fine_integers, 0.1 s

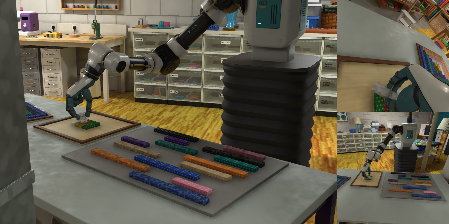R 457 -539 896, -9 10 -99, 67 -73 -14, 18, tips 15 30 125, 24 63 126, 6 63 125, -10 42 57, -22 42 52. Base. Camera 1591 416 1316, -85 -46 -27, -47 88 0
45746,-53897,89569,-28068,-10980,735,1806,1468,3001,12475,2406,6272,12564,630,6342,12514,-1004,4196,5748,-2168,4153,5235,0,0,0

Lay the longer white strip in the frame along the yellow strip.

45723,-53903,89559,-28065,-10982,724,341,1588,3692,12263,2330,5919,12475,614,6090,12427,-1012,4215,5723,-2126,4110,5265,-1714,-1695,345
